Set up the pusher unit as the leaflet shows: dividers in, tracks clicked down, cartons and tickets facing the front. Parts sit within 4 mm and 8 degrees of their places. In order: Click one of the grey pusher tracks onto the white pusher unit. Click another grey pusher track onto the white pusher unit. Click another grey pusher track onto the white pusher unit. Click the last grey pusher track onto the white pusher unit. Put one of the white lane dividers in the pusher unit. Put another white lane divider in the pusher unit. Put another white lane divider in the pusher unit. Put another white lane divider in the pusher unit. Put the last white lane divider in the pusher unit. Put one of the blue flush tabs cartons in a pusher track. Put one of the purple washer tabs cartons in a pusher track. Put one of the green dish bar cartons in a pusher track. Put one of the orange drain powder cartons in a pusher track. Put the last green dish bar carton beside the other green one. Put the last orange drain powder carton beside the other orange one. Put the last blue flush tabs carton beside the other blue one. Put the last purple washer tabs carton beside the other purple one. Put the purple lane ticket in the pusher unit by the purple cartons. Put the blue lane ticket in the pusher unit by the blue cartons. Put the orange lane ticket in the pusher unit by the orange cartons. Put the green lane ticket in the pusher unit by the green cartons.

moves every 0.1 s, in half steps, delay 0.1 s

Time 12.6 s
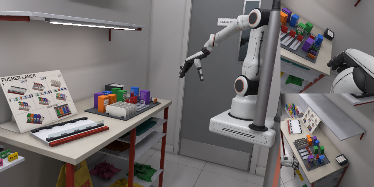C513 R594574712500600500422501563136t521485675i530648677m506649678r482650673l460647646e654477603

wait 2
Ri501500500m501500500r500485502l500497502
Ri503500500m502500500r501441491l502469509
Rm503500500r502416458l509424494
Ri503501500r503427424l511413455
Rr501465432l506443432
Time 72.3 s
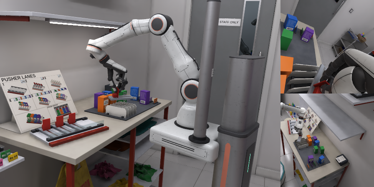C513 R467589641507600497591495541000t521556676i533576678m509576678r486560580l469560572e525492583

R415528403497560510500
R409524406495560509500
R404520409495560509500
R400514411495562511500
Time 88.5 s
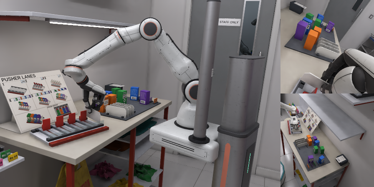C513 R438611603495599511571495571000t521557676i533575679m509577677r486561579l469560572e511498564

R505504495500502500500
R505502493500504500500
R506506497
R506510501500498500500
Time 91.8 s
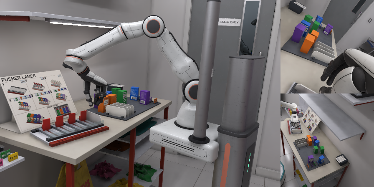C513 R444598608500600504568497573013t521549676i534584679m508584678r486558592l469557582e521491568

R587486610489484509500
R590500616485480508500r500499501l501499501
R588510618485478508500l500499501
R588518618487482508500i500499499l500499501
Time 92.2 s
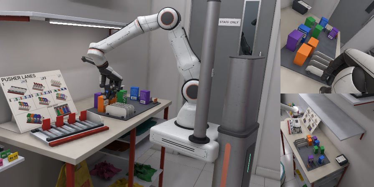C513 R461596632493599492557510581013t521549676i534584679m508584678r486557593l470556584e538483574

R588522616489486507500
R582526605494490503500
R570528589498492502500
R549528561500494502500
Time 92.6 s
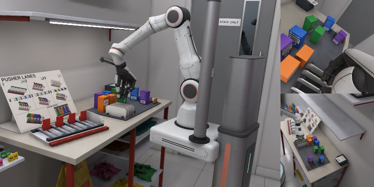C513 R478602655490598482548520585013t521549676i534583678m508584678r486557593l470555584e544483581

R532524536
R514512514
hold
hold
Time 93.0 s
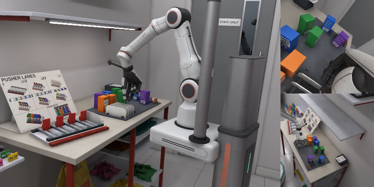C513 R484606662490598481546521586013t521549676i534583678m508584678r486557593l470555584e545483583

hold
hold
hold
hold
R500500498
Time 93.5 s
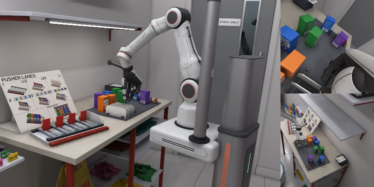C513 R483606662490598482546520586013t521549676i534583678m508584678r486557593l470555584e545483583

hold
hold
hold
R504512499498500500500
R504528499
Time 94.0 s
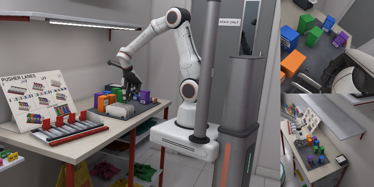C513 R483606662490598482546520586013t521549676i534583678m508584678r486557593l470555584e544483583

R504542500
R502542500
R502534498
R502522498
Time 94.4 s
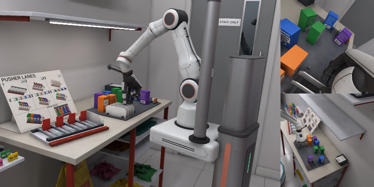C513 R484615662491598481546521586013t521549676i534583678m508584678r486557593l470555584e541485587

R502510498
R502502498
hold
hold
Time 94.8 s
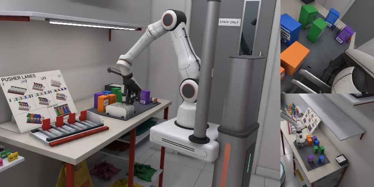C513 R484617662490598481546521586013t521549676i534583678m508584678r486557593l470555584e540486587

Rt500502500i500498500m501498500
Rt500504500i500496500m501495500
Rt500504500
Rt500504500i500496500m500495500
Rt500504500i500496500m500495500
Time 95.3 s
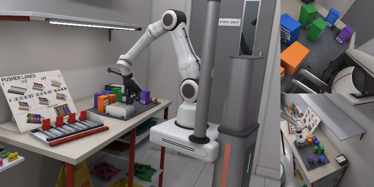C513 R484617662490598481546521586004t522553676i534579678m509579678r486557593l470555584e540486587

Rt500504500i500496500m500495500
Rt500499500i500496500m499500500
Rt500504499i500499500m499498499
Rt501512496i499497498m499495497r500501497l501501497
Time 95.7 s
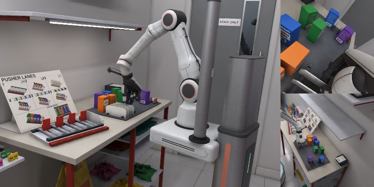C513 R484617662490598481546521586002t521553677i534576678m509577678r486557593l470555584e540486587

Rt502519493i498494497m500492496r500500496l501501496
R502496500t502519493i498493497m500491496r500500496
R500486500i498492497r500500496l501501496
R500472498m499490495r500500496
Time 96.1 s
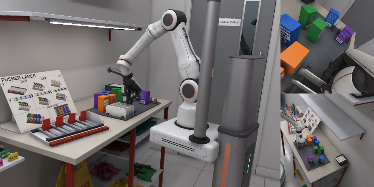C513 R484617662491598481546521586000t522557676i533576678m510576678r486557589l470556581e540486587

R502456498r499500496l501501497
R502442498r499501496l500501497
R502424500
R500406498r500501496l500501497
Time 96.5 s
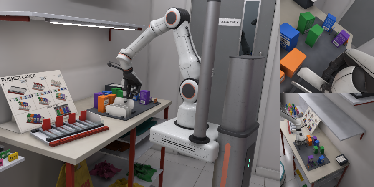C513 R484607662490598482546521586000t522557676i533576678m509576678r486558585l470558576e544484584

R498396498
R497398494t501516495r500501497l500501497
R487420478
R471444460500502498500r500502498
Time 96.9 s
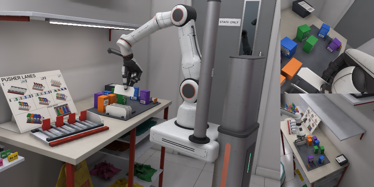C513 R483585661490598482547521586000t522557676i533577678m509576678r486558581l469559573e550480578

R450468431504506499500
R433482405506508499500
R423492390506508499500r499502499
R419498389506508499500
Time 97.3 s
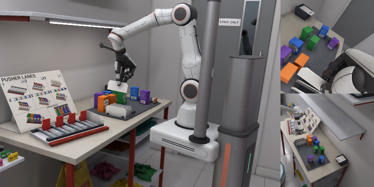C513 R471579645490599487551516585000t522557676i533577678m509576678r486560580l469559573e550480573

R418502385506508499500
R419504387506508499500
R418504385506508499500
R418506385504510499500
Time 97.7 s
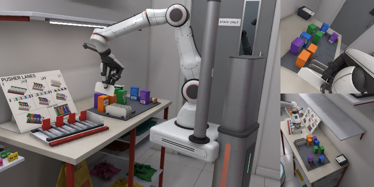C513 R452579618491599495557509582000t522557676i533577678m509576678r486561579l469559572e539482568

R419510387504510499500
R421514391506510499500
R430522401508510499500
R442534418508510499500
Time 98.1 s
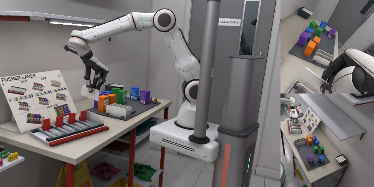C513 R437581597492600502563504577000t522557676i533577678m509576678r486561579l469559572e526488564

R461556443506510499500
R476574467506510499500
R490590485504508499500
R497594494502506500500
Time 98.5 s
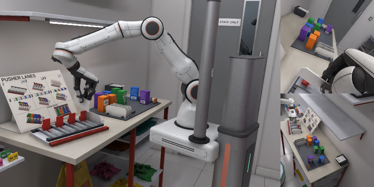C513 R429597586495599509570496572000t522557676i533577678m509576678r486561579l469559572e510500558

R502574498502502500500
R502546500
R502516500500500502500
hold
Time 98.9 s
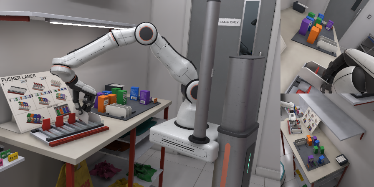C513 R428608586496599511570495571000t522557676i533577678m509576678r486561579l469559572e506503557

hold
hold
R502500500
hold
R504500500500494498500
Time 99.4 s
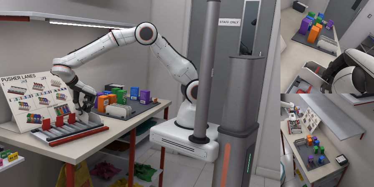C513 R428608586495599510570496571000t522557676i533577678m509576678r486561579l469559572e506503558

R504500502499486496500
R504506502499484496500
R504514500
R504518499
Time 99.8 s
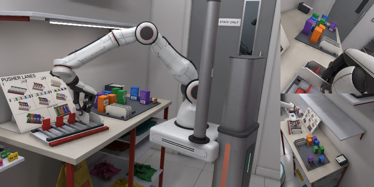C513 R429609586497600509565495576000t522557676i533577678m509576678r486561579l469559572e506503557

R504512499
R504504497500502500500
R505502495500504500500
R505504495
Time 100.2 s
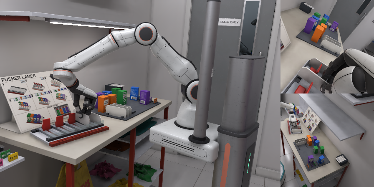C513 R429612586497600510565494576000t522557676i533577678m509576678r486561579l469559572e505504557

R504508499
R504510500500498500500
R504508500
R504502499498494500500
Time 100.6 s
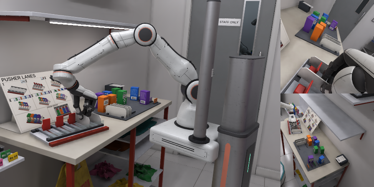C513 R429614585498599510565494576000t522557676i533577678m509576678r486561579l469559572e505504557

R502502496498492500500
R505502495500494500500
R507500495500498500500
R506502499498502498500
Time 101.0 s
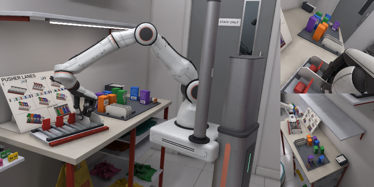C513 R429614585497600509562494578000t522557676i534577678m509576678r486561579l469559572e505504556

R504502502497504496500
R501502504495504493500
R500502504493502493500
R500502504495500495500
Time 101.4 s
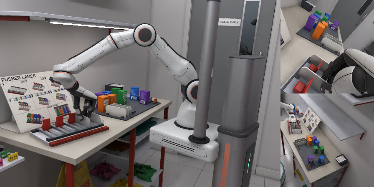C513 R430615585500600507563494577000t522557676i534577678m509576678r486561579l469559572e504505557

R501500504
hold
R502498500
hold
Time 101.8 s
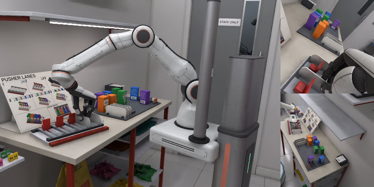C513 R429615585503600505563495577000t522557676i534577678m509576678r486561579l469559572e503506558

Rt501508498i499496499m499495498
R502500500t501500500i500499500m500499500
Rt500499500i500501500m500501500
Rt500499500i500502500m500502500
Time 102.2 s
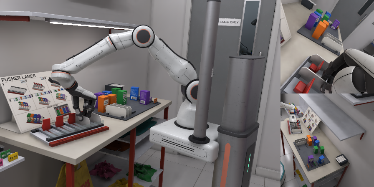C513 R429615585503600505563495577000t522557676i534577678m509576678r486561579l469559572e503506558

R504498502t500499500i500503500m500503500
R504494500t500498500i500503500m500503500
R502488500t500494500i500505500m500506500r500497504l501498503
R502478500i500503500r500496505l501496505
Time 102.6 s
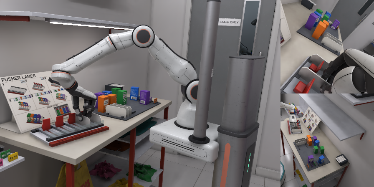C513 R429615585503600505563495577004t522555677i534580678m509579678r486561579l469559572e503506558

R502464500m500503500r500497509l501497508
R502448500t499499500r500499505
R506442503l501499504
R511444509r500500503l501500502
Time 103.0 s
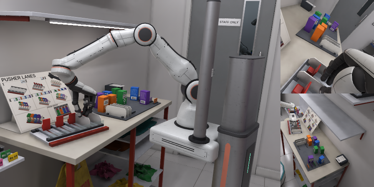C513 R429608585502600505563495577013t522549677i534583678m509584678r486557588l469556580e505504558

R525450527498500500500r500501504l501500503
R544458552r500500503
R563466578496498501500r500500503l500500502
R578478600493494505500l500500501
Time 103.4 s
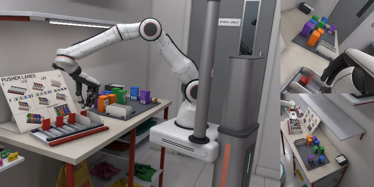C513 R436597593502600503563496578013t521549677i534583678m509584678r486558591l470555583e516494563

R585490611491492507500r500499502
R587500614491490507500
R583508611491490507500r500500501
R586516616489490509500
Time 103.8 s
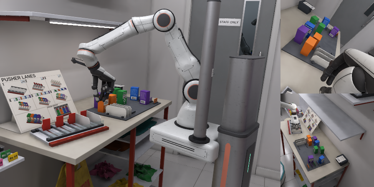C513 R450595614498600496558504581013t521549677i534583678m509584678r486557593l470555584e529487569

R584518615489490509500
R586520616491490507500
R579522607493492505500
R571526595496494503500
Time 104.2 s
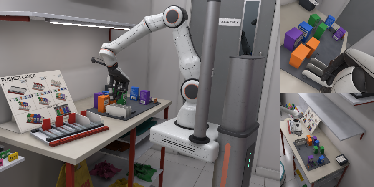C513 R467600638492599486551516585013t521550677i534583678m509584678r486557594l470555584e541482575

R555526573498494504500
R538524549500496502500
R519514525
R507506509502500498500
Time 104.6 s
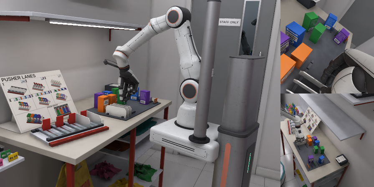C513 R479605654490598481546522586013t521550677i534583678m509584678r486557594l470555584e544483580

hold
hold
hold
hold
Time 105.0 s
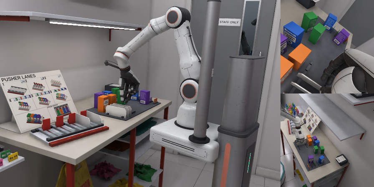C513 R480606655491598481546521586013t521550677i534583678m509584678r486557594l470555584e544483581

hold
hold
hold
R500514498
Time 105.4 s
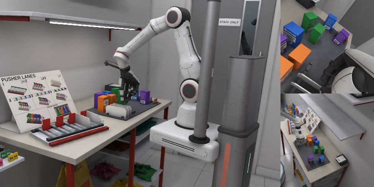C513 R480606655491598482546521586013t521550677i534583678m509584678r486557594l470555584e544483581

R500528496
R500542496
R502542498
R502536498
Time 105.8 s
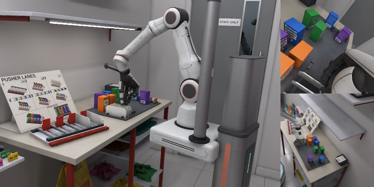C513 R480611655491598482546521586013t521550677i534583678m509584678r486557594l470555584e542484583

R502522500
hold
R502502498
hold
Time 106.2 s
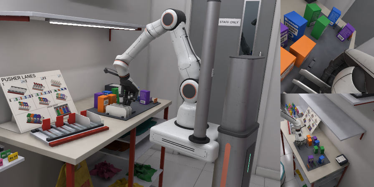C513 R480617655491598481546521586013t521550677i534583678m509584678r486557594l470555584e539485585

hold
R502498500
hold
hold
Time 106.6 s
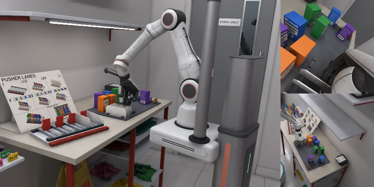C513 R480617655491598482546521586013t521550677i534583678m509584678r486557594l470555584e539485584

Rt500503500i500497500m500497500
Rt500505500i500495500m500494500
Rt500505500i500495500
Rt500505500i500494500m500494500
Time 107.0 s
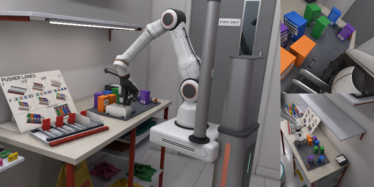C513 R480617655491598482546521586006t521553677i534580678m509580678r486557594l470555584e539485585

Rt500504500i500494500m500494500
Rt500501499i500499499m499499499
Rt501508497i499497498m499497498r500500498l501500499
Rt502516494i498495497m499495496r500500496l501501496
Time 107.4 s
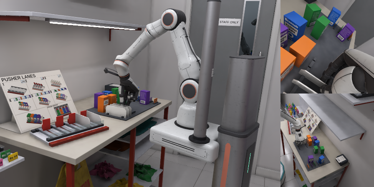C513 R480617655491598482546521586002t521554677i534576678m509577678r486557594l470555584e539485584

R502496498t502519493i498492497m499492496r500500496
R502486498t502517494r500500496l501501496
R502472500m499491496r500500496l501501497
R500456500r500500496l501501497
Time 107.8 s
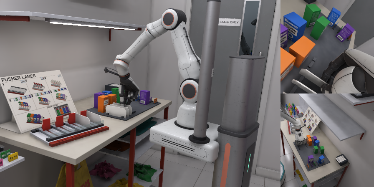C513 R480616655491598482546520586000t521557676i534576678m508577678r486557589l470557580e540485584

R500442498r500501496l500501497
R500422498i498491497m500492496r500501496l500501497
R499406496
R490408485r499501496l500501497
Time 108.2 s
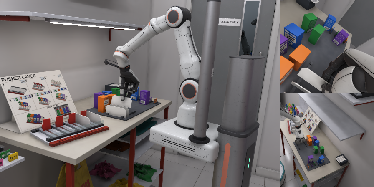C513 R479602655490598482547520586000t521557676i534576678m509576678r486558584l470558576e545482580

R476422469
R457440442500502500500
R439458420502504500500r500502498l500501498
R426482402506506499500
